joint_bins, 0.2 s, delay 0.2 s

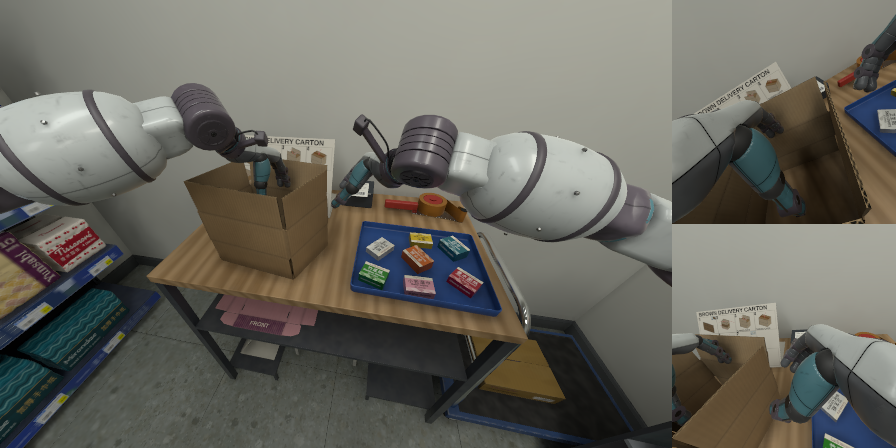R joints 105 50 -69 126 47 -73 111, 713 -49 253, 22 60 -77, 93 -36 -1, 63, tips 21 17 153, 30 99 155, 6 100 154. L joints 118 51 -82 110 69 -68 49, 766 133 225, 0 -8 -100, -97 26 -2, 118, tips 21 11 152, 30 -127 154, 6 -130 154. Torso joints 430. Base. Camera 225 -5 536, 79 -4 -61, -6 -100 0

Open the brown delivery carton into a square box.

128 128 128 128 128 128 128 134 128 128 128 128 128 128 128 128 128 131 129 134 125 140 126 124 248 128 124 129 128 134 129 128 133 129 128 128 128 128
